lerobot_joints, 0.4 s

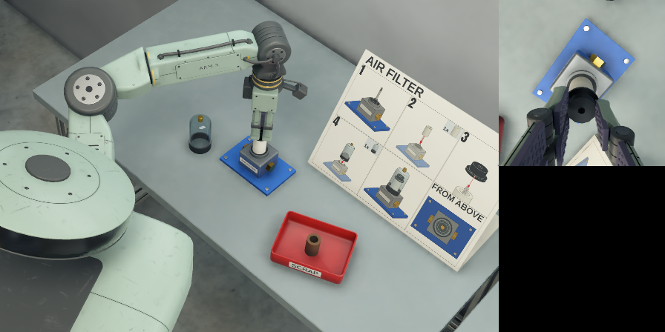R joints -32 114 86 87 -114 -94 -160, 742 -141 985, 0 0 -100, 98 21 0, 24. Torso joints 619. Base. Camera -441 -416 2341, 61 15 -78, 31 -95 6
{"j1.pos": -31.9, "j2.pos": 114.2, "j3.pos": 86.2, "j4.pos": 87.4, "j5.pos": -114.2, "j6.pos": -94.5, "j7.pos": -159.5, "grip.pos": 20, "t1.pos": 619.3, "forward.pos": 0.0, "left.pos": 0.0, "turn_left.pos": 0.0}

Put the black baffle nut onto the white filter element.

{"j1.pos": -31.6, "j2.pos": 111.9, "j3.pos": 84.1, "j4.pos": 87.6, "j5.pos": -111.9, "j6.pos": -96.5, "j7.pos": -136.6, "grip.pos": 14, "t1.pos": 618.6, "forward.pos": -0.1, "left.pos": 0.0, "turn_left.pos": 0.0}
